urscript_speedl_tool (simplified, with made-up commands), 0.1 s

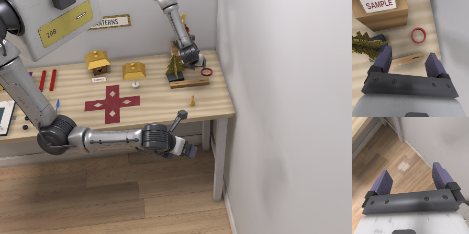R -31 966 798, 38 81 45, 86 -12 -50, 94. L 46 1136 1472, 18 77 62, 96 0 -27, 79. Base. Camera 1263, -3 72 70, 100 4 0

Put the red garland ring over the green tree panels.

right: speedl(in_tool([0.000, 0.000, 0.000, 0.00, 0.00, 0.00]), a=5)
right: rq_move(0)
left: speedl(in_tool([0.036, 0.053, 0.192, -0.42, 0.00, 0.52]), a=5)
left: rq_move(42)
set_base([0.000, 0.000, 0.00])
